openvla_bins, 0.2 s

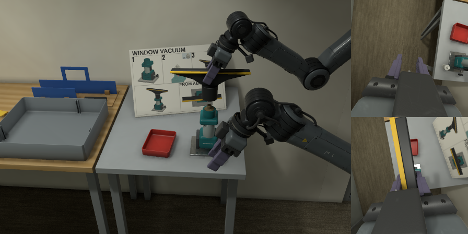R 113 -139 1224, -42 73 54, 10 -55 83, 38. L 106 117 967, -47 69 55, 14 -55 82, 41. Camera 878, -3 -83 -55

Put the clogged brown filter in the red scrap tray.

132 121 138 128 133 131 75 125 121 138 128 132 131 110
